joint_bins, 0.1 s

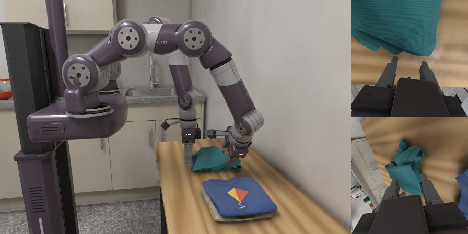R joints 11 56 23 74 58 56 -56, 505 -117 84, 0 71 -71, -1 -71 -71, 51. L joints -36 43 27 92 0 18 26, 375 -37 47, 0 0 -100, -16 -99 0, 52. Torso joints 738. Base. Camera 208 -914 421, 13 96 -23, 99 -14 -1

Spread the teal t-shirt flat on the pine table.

128 128 128 128 128 128 128 137 128 128 128 128 128 128 128 140 128 128 128 128
